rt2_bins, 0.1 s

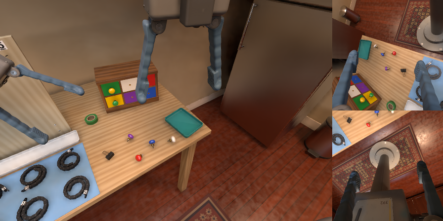R 327 -94 1255, 0 0 -100, 5 -100 0, 124. L 413 164 1158, -6 -64 -77, -44 71 -55, 124. Camera 100 -18 1430, 70 -16 -70, -22 -98 0

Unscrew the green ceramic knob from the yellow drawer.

0 128 128 128 128 128 128 0 130 128 126 117 131 137 0
